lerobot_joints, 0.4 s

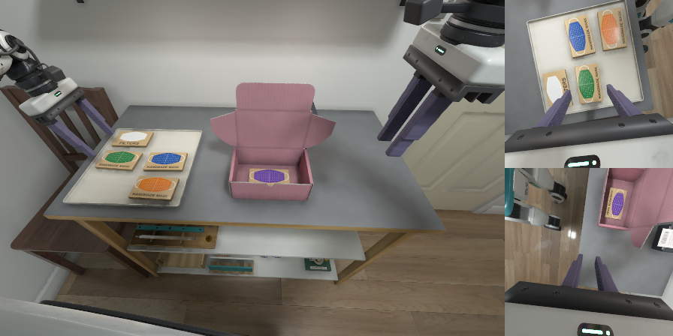R joints 134 36 -124 95 -54 82 -51, 460 -195 254, -1 5 -100, 99 12 0, 30. L joints 88 52 -90 30 -75 93 -108, 531 539 93, 2 -26 -97, -100 -7 0, 87. Torso joints 356. Base. Camera 147 12 501, 65 10 -76, 16 -99 0
{"right_j1.pos": 134.2, "right_j2.pos": 36.5, "right_j3.pos": -123.8, "right_j4.pos": 95.3, "right_j5.pos": -54.0, "right_j6.pos": 82.3, "right_j7.pos": -50.7, "right_grip.pos": 24, "left_j1.pos": 87.9, "left_j2.pos": 51.9, "left_j3.pos": -90.2, "left_j4.pos": 29.6, "left_j5.pos": -74.8, "left_j6.pos": 92.8, "left_j7.pos": -108.5, "left_grip.pos": 68, "t1.pos": 355.5, "forward.pos": 0.0, "left.pos": 0.0, "turn_left.pos": 0.0}

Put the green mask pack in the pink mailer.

{"right_j1.pos": 134.2, "right_j2.pos": 36.5, "right_j3.pos": -123.8, "right_j4.pos": 95.3, "right_j5.pos": -54.0, "right_j6.pos": 82.3, "right_j7.pos": -50.6, "right_grip.pos": 24, "left_j1.pos": 80.8, "left_j2.pos": 52.2, "left_j3.pos": -89.2, "left_j4.pos": 33.3, "left_j5.pos": -73.2, "left_j6.pos": 85.9, "left_j7.pos": -106.9, "left_grip.pos": 68, "t1.pos": 355.6, "forward.pos": 0.0, "left.pos": 0.0, "turn_left.pos": 0.0}
